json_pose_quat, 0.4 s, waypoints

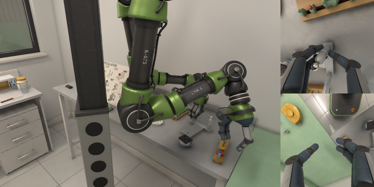R 351 -291 222, 0 0 -100, -8 100 0, 45, tips 0 -31 145, 12 30 147, -12 30 147. L 473 147 43, -24 -7 -97, 93 25 -25, 4, tips 0 10 143, 12 -18 147, -12 -6 143. Base. Camera -89 -716 639, 22 88 -41, 97 -24 0
{"right": {"position": [0.351, -0.291, 0.222], "rotation": [0.000, 0.042, -0.999, 0.000], "gripper": 0.045, "thumb": [0.000, -0.031, 0.145], "index": [0.012, 0.030, 0.147], "middle": [-0.012, 0.030, 0.147]}, "left": {"position": [0.473, 0.147, 0.043], "rotation": [0.078, -0.602, -0.788, 0.101], "gripper": 0.004, "thumb": [0.000, 0.010, 0.143], "index": [0.012, -0.018, 0.147], "middle": [-0.012, -0.006, 0.143]}, "base": [0.000, 0.000, 0.000]}

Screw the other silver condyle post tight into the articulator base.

{"right": {"position": [0.351, -0.290, 0.222], "gripper": 0.044, "index": [0.012, 0.031, 0.147]}, "left": {"position": [0.473, 0.148, 0.043], "gripper": 0.000, "thumb": [0.000, -0.012, 0.131], "index": [0.012, 0.015, 0.129], "middle": [-0.012, 0.003, 0.139]}}
